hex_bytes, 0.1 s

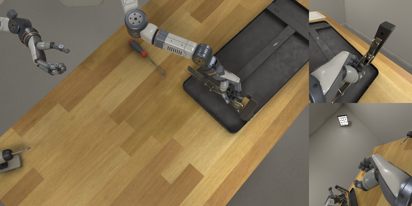R -334 897 476, 98 0 -18, -18 0 -98, 40, tips 15 19 124, 21 74 125, 4 75 126, -12 75 122, -28 77 109. L 251 1099 393, 5 74 -67, -95 -17 -26, 2, tips 17 -41 122, 21 -66 124, 5 -51 123, -13 -71 121, -28 -58 109. Camera 1205, -3 94 33, 100 3 0

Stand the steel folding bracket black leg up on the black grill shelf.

8008007FF8008008009468008008008008008008008008008008008008008008007C787A81F7CC7D3812FFF800800800800800800800800800800800800800800800
